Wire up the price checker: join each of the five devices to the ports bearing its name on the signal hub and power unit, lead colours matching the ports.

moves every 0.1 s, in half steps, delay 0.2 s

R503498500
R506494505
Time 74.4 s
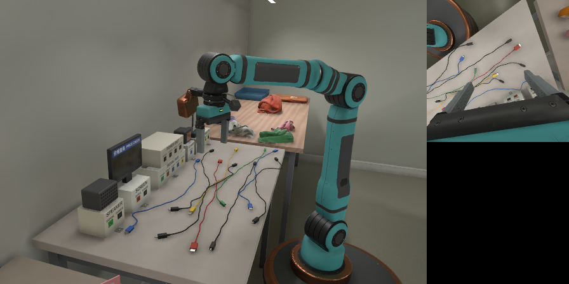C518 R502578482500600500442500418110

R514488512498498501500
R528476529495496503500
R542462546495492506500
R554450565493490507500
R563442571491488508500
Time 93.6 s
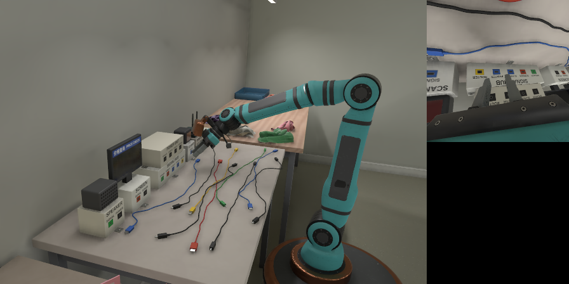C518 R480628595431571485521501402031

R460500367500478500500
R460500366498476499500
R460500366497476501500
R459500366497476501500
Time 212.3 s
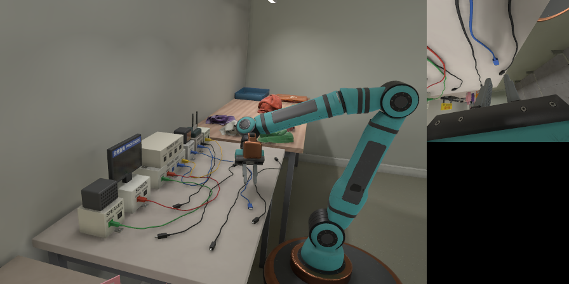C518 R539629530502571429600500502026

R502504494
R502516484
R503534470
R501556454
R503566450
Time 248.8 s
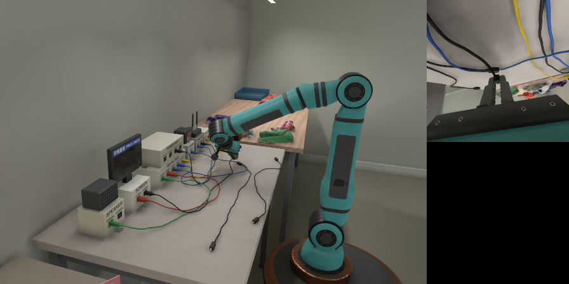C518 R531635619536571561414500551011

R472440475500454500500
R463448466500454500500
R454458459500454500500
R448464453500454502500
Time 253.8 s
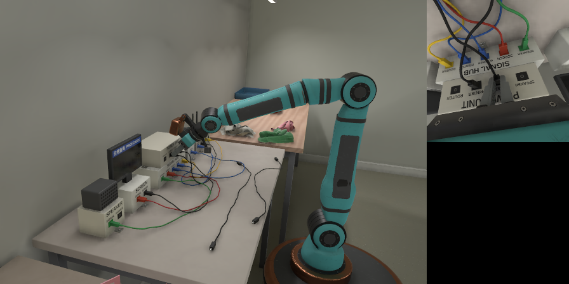C518 R461620576434572520471500404011

hold
R500496500501500504500
R502496499
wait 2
R502496499501500502510
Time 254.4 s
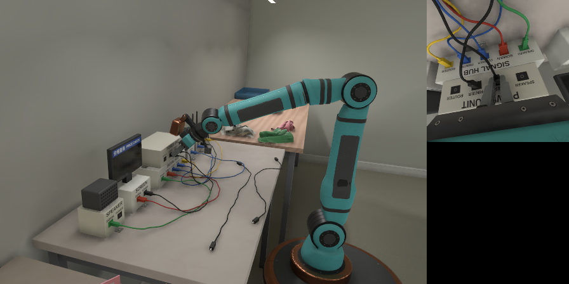C518 R461620576433571520471500404011

R502496499501500502508
hold
R504498499500500500500
R504496499
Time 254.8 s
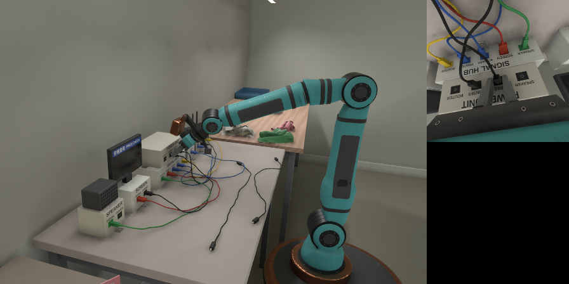C518 R461620576432570521471500404019

R510488497
R520476496500502500500
R541458490500506500500
R561444488500512500500
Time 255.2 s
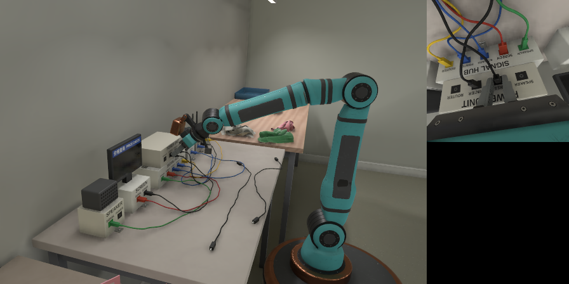C518 R462619576432570521471500404019

R586448500500520500500
R605462517500526500500
R614482536500528500500
R614496549500528500500
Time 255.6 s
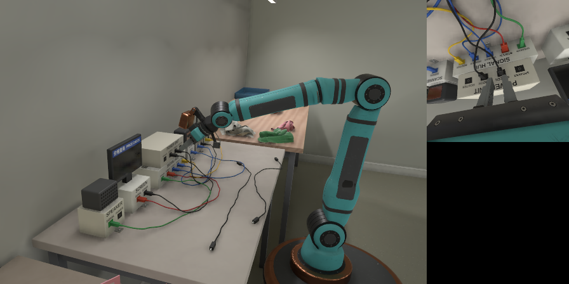C518 R473611575434570526463500407019

R613504557500528500500
R613510560500528500500
R611514560500528500500
R611518559500528500500
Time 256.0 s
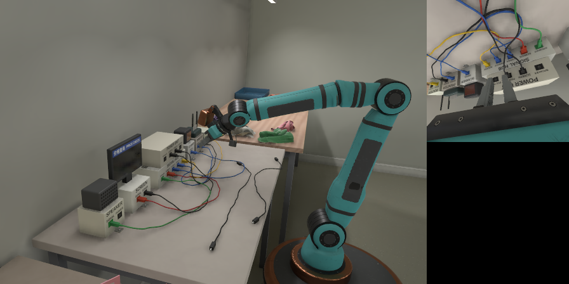C518 R493610583439570537448500415019

R610526560502528499500
R610532559502530499500
R607540559500530497500
R605544556499528499500
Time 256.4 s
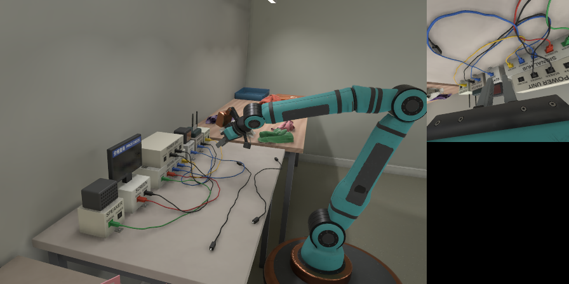C518 R512614594446570546434499425019

R603548555500528500500
R601548553500528500500
R592544549501526498500
R578538543501522498500
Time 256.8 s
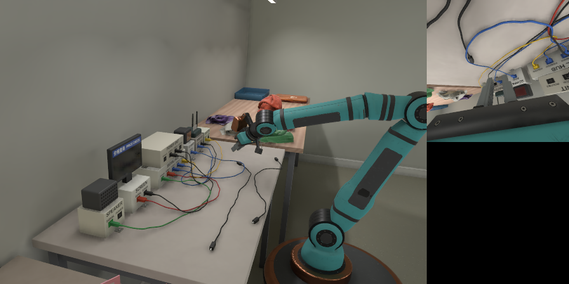C518 R531622604454570555423499437019

R557528531501516498500
R537518520501510498500
hold
R508502503
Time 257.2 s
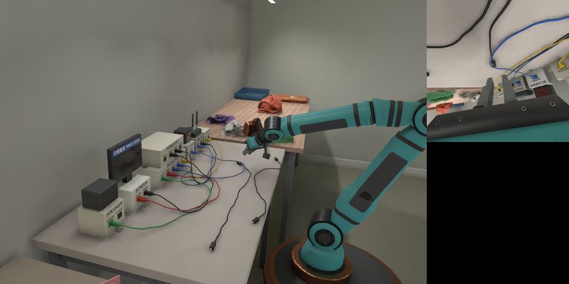C518 R544628611462570560415499447019

hold
hold
hold
hold
hold
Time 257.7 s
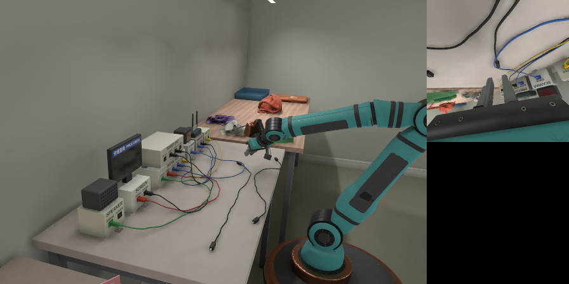C518 R545629612463570561415500448019

R499500502
hold
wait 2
R494504506500502500497
R488512516
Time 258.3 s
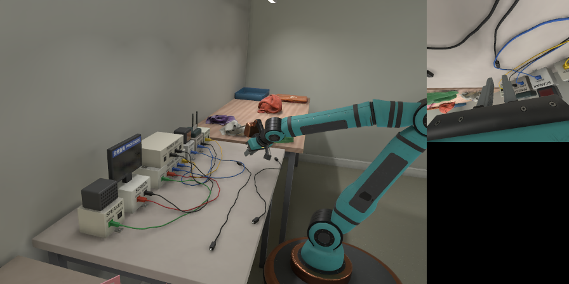C518 R545629612463570561415500448019

R476526535500504500500
R467536548500504500500
R463546555500504500500
R466550550500504500500
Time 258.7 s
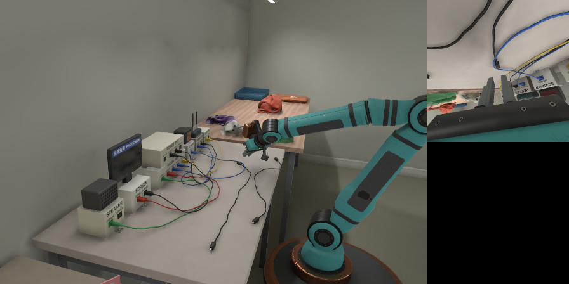C518 R542632616464570561414500449016

R477550535
R487546518
R496534507
R499522502
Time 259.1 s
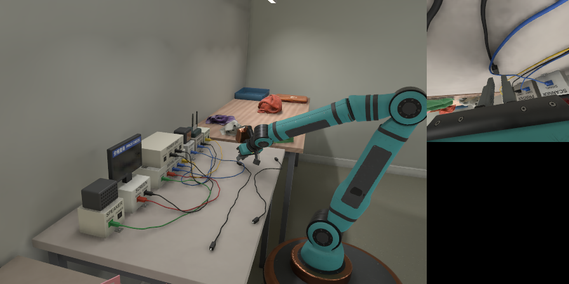C518 R537641624465571562413500451016

R502514501
hold
hold
hold
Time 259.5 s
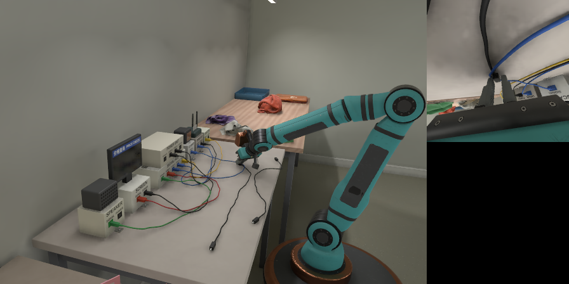C518 R536646624465570562413500451016

hold
R501498498500500500484
hold
hold
hold
